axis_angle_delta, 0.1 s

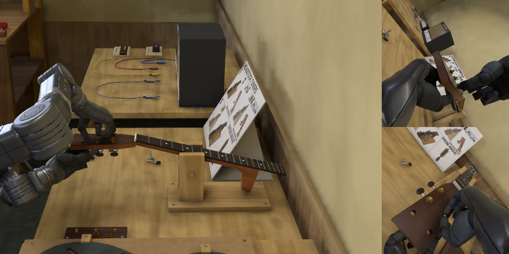R 496 -1 195, 0 1 -100, 100 10 0, 1, tips 18 35 106, 18 58 108, 6 44 67, -10 42 60, -21 41 54. L 484 6 173, 93 -24 28, -25 -97 0, 5, tips 15 -33 124, 15 -60 125, 7 -45 63, -11 -43 56, -22 -42 51. Base. Camera 295 -1468 865, 28 88 -39, 96 -30 2

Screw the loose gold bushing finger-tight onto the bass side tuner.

right position: -0.1 0.0 0.0; rotation: -0.02 -0.01 -1.00 31.2; gripper: 0.0; thumb: 0.1 1.2 -0.7; index: 0.3 -1.2 -0.8; middle: 0.0 0.0 -0.1; ring: 0.0 0.1 -0.2; little: 0.0 0.0 0.0
left position: 0.0 0.0 0.2; rotation: -0.50 -0.86 -0.06 0.1; gripper: 0.0; thumb: 0.7 -1.8 -0.6; index: 0.2 1.6 -0.6; middle: 0.0 0.0 0.0; ring: 0.1 0.1 0.0; little: 0.0 0.0 0.0
base: 0.0 0.0 0.0
